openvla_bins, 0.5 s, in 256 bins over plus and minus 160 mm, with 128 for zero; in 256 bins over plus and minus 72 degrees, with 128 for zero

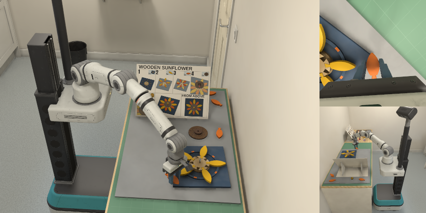R 67 330 1659, -2 79 61, -72 42 -56, 34. Base. Camera 1339, 1 -79 -61

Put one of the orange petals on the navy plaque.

174 114 147 127 176 164 59 128 128 128
